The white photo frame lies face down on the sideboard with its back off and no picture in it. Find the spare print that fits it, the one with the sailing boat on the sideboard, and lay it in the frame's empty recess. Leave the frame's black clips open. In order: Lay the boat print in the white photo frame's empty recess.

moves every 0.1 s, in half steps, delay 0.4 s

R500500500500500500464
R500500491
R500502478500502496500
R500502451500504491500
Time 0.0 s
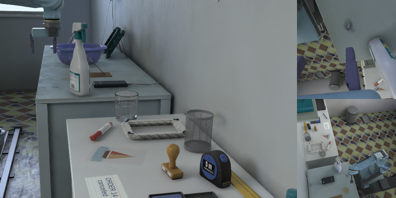C515 R405553621500600500597501524072e332501587

R499504424501506488500
R500506408502508486500
R498506400502508486500
R498506395499508485500
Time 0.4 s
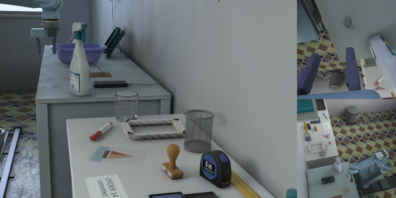C515 R405553616503600499597497523036e328500585

R500506394499508485500
R501506396501508484500
R503506395501508484500
R506508396501508484500
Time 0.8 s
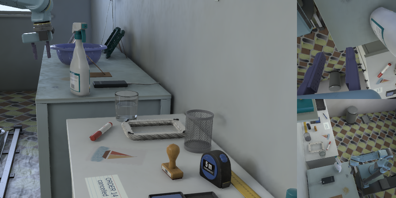C515 R405554594514599500598486517036e317497583

R511508398501510484500
R522510397500510482500
R533514402500508482500
R547518407500510482500
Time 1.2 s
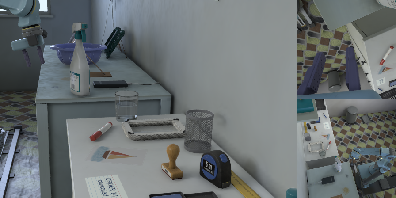C515 R406556571526597500596474511036e312497582

R558522412501510484500
R569522424501508484500
R579524431501508484500
R585526443501508484500
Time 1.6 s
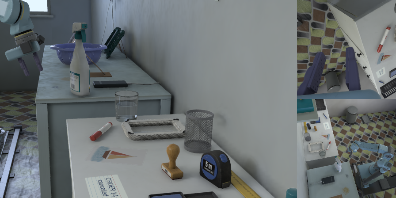C515 R413559549538592498592462504036e317498576

R591528454502508486500
R595526463500506487500
R598526468500506487500
R599526470500506487500
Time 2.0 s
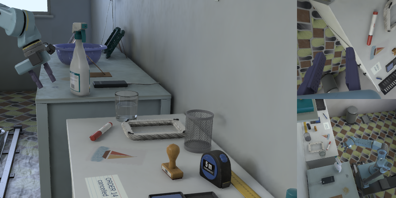C515 R430564534549587496587451498036e331502566

R598528473501506488500
R598528473501506488500
R593526475501506488500
R577520479502504490500
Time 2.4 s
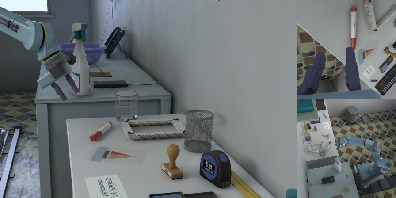C515 R450570526557582494582443494036e347511558

R553514489501502493500
R527506495500502496500
R512502501
hold
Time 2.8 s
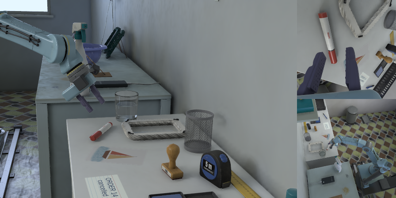C515 R470576519562578492577437490036e362523552

hold
hold
B504500500
B515500500
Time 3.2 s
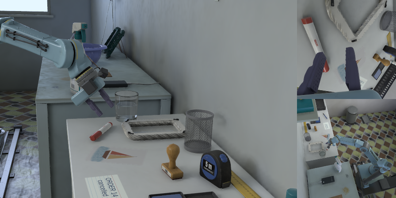C515 R473577519564577491576436490036e365526551

B529500500
B541500500
B550499501
B556499501
B557500501
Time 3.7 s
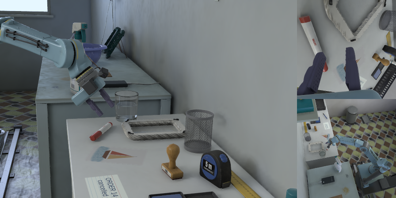C515 R474577515564577491576436490036e366526545

B553500500
B545499500
B535499500
B521500500
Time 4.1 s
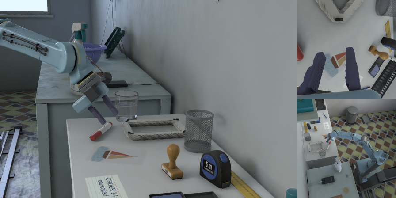C515 R480577493564577491576436490036e372526523

hold
hold
hold
hold
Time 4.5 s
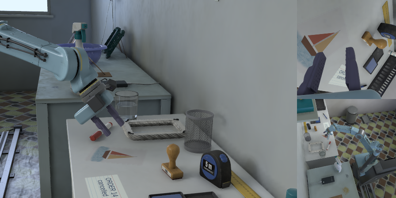C515 R484577475564577492576436490036e376526507

hold
R500502500
R501510502
R504522503
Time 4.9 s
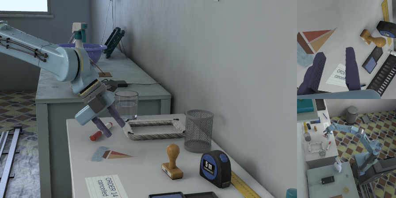C515 R484577475564577491576436490036e376526507

R506536504
R506546504
R504544503
R504532503
R501522502
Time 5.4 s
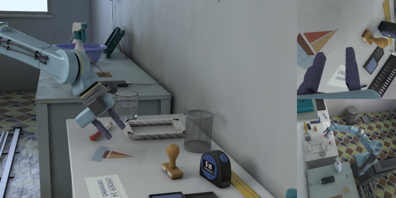C515 R485580475564577491576436490036e377527507

R501516502
hold
R500506500
hold
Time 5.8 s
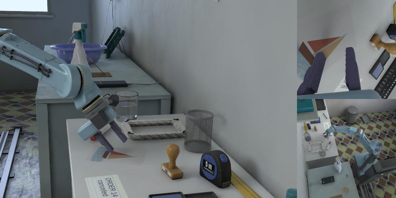C515 R485589476564577491576436490036e378529506

hold
R495504498500496500500
R487504497500492500500
R472506494500484500500
R462506492500478500500
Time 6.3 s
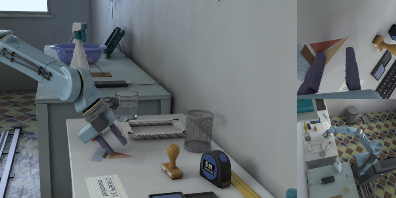C515 R485589476564577491576436490035e378529506

R453504490500474500500
R449504492501470502500
R448504491501470502500
R456504493500474500500
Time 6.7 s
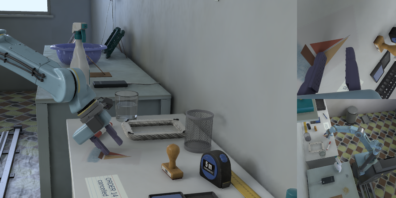C515 R480589475565576498576435498035e373527501

R468504494500482500500
R480504497500488500500
hold
hold
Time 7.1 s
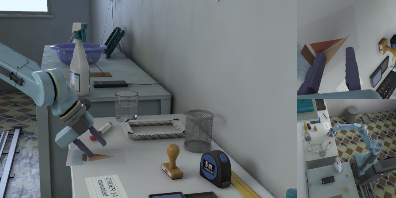C515 R470589474563576512575436514035e363525491

R499504498
hold
R499502498
R497492499501500497500
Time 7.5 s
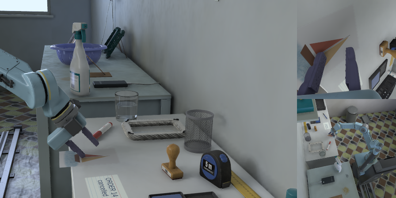C515 R467589473563576515574436518035e361525489

R492482497501500493500
R478480493503500485500
R464486491507498478500
R453490488507500474500
R448492486507500470500
R445494485507500470500
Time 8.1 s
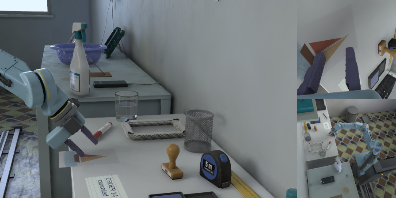C515 R466587473566574516572432518036e356523487

R444494483507500470500
R452498489508498467500
R461508489508498467500
R473518491509500469500
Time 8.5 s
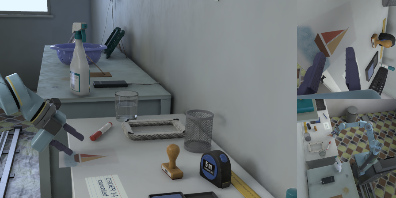C515 R456585470579558519556418514036e338526472

R485524497509500469500
R489530496507500470500
R489532496508500471500
R491526500506500477500
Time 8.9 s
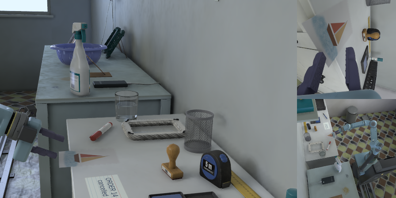C515 R446585468591536522535407509036e320547452

R492518497504500482500
R496510500502500490500
hold
hold
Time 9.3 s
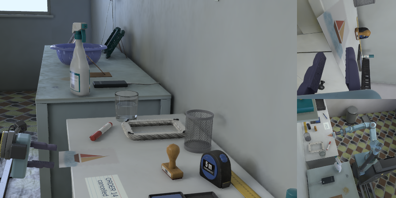C515 R443591467596514523513401503036e314578440

hold
R500500500502500499500
R502500499502500499488
R507504501
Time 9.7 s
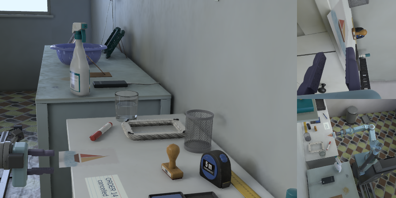C515 R442593467597507523507400502036e313585439

R513508504500498500481
R519510506
R521510505
R518510504
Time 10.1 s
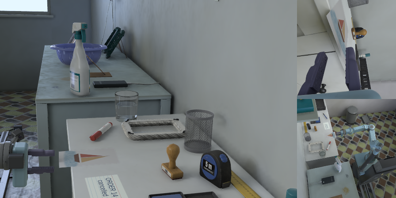C515 R443593467597507523507400501024e314586438

R513506503
R507502501
hold
hold
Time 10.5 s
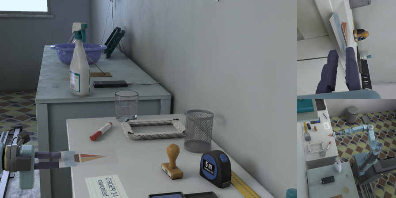C515 R447596468597507524507400501014e318588438

R500500500500500500486
hold
hold
hold
hold
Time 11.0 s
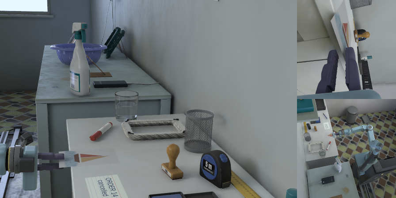C515 R448596468597507524507400501014e319589438

hold
hold
hold
R500482500506502504500
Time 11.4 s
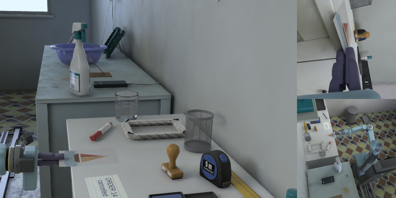C515 R448596468597507524507400501001e319589438

R500460500514502506500
R499436503524502508500
R501422502532504511500
R503418505534504514500
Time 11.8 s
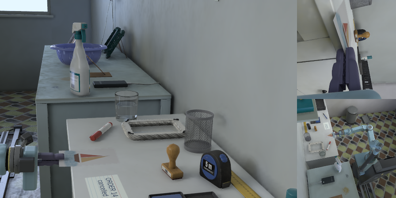C515 R448596468597507524507400501001e319587439

R506426508536504513500
R512438514535504511500
R519448520535504511500
R524460526535506511500
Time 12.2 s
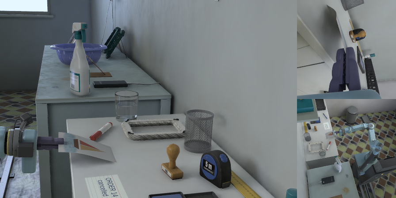C515 R448581469597509523514403481001e319568442

R528472533535506511500
R532480537533506512500
R536486540533508512500
R539490545536508513500
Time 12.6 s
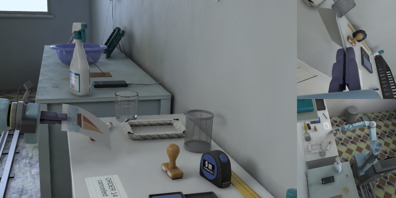C515 R451568472596513523522413455001e322554448

R539494545536506513500
R539496545535506511500
R541496544535508511500e551506512
R541496546534508514500e552506514
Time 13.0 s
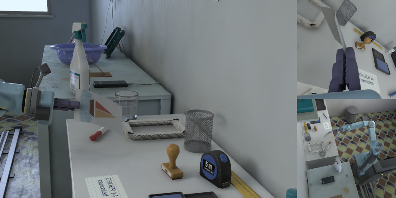C515 R459564481596516521526431433001e331549452

R540494547534508514500e552502518
R540496547535508511500e550502519
R540494547535506511500e549502522
R540494547535506511500e550502524
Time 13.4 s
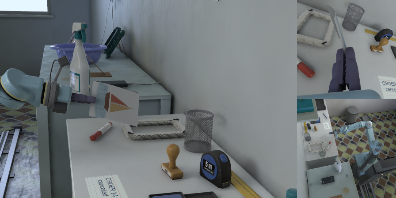C515 R468563491596520521528454416001e342549456

R539494545533508512500e548502523
R530496536527506509500e539502520
R520498526519504506500e525504514
R510498511511502504500
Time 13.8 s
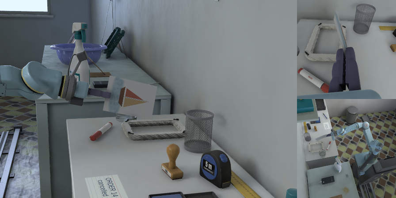C515 R477562501595524522527481406001e353549461

hold
R500500500
hold
hold
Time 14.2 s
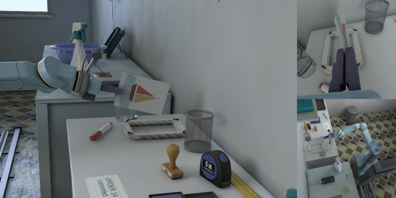C515 R482561508594526522523499403001e360549464

hold
hold
R500500500521506505500
R500500500544512511500
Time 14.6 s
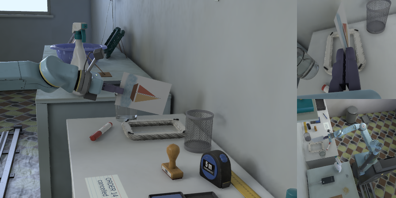C515 R483561508594526522523500403001e360549464

R500500500565518514500e510534484
R500500500578522516500
R502500499577522519500e512538487
R501500502569518517500
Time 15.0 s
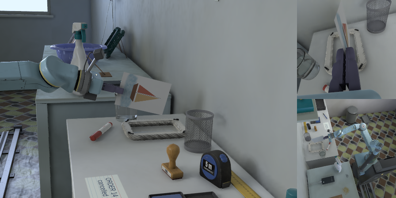C515 R483561508594526522520511403001e360551464

R510500506551514512500
R518500513530510507500
R529500521526508507500
R536500527531508509500
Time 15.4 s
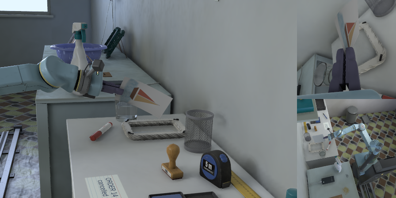C515 R483561509594526522501563422001e363559461

R537502528531510509500e542516526
R537502528531510509500e542518526
R538500526531510509500e540512529
R537500528534510510500e538510530
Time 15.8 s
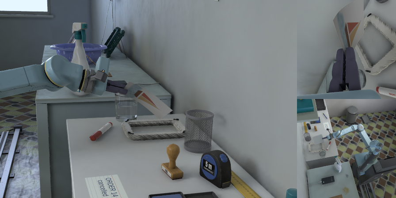C515 R487561512594527522491581442001e369560464

R537504528534510510500e539512532
R535506525531510509500
R531520520527508509500
R522534513522506507500
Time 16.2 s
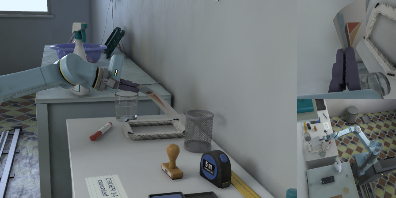C515 R496561518593528522481592465001e378564471

R499542503513504509500
R479546495505502513500
R469542491498502514500e483504480
R470542495497500515500
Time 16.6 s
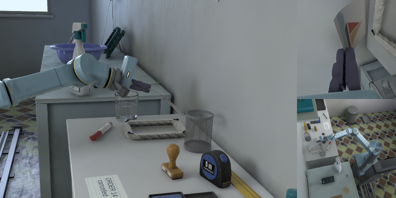C515 R503564523593530522472595488001e385567476

R474542493497500515500
R478542496497500513500
R485538497498500510500
R489532496497500508500
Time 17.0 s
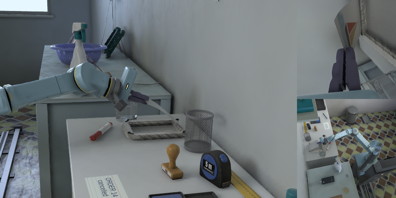C515 R499574523590537522464593491001e382568472

R495518498
hold
R501502502
hold
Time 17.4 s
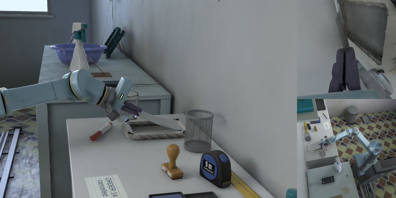C515 R495583521587546521456589489001e380568470

hold
R496504497e500508496
R492508497
R492512497
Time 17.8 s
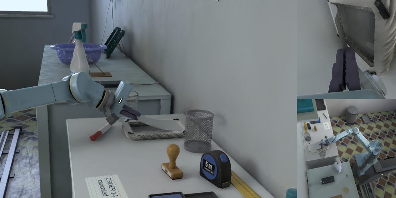C515 R494584521586547520455588489001e380568470

R492512497
R494514496501502502500
R496514497
R500512500
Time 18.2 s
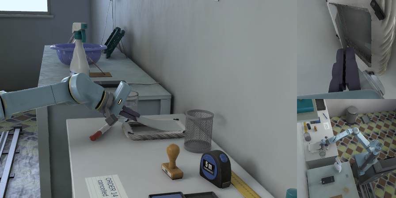C515 R493585521586546521455589489001e379570469

R500510500
R498506501
hold
hold
